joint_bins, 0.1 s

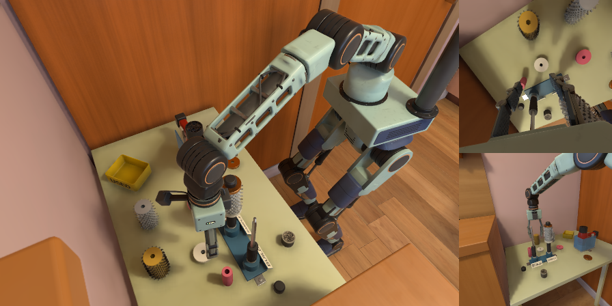R joints -27 58 -5 53 3 68 28, 641 280 924, 4 -1 -100, -7 -100 0, 71. Torso joints 353. Camera 687 610 1606, -20 -62 -76, -94 33 -2

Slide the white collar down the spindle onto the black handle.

132 135 129 124 129 126 125 148 128
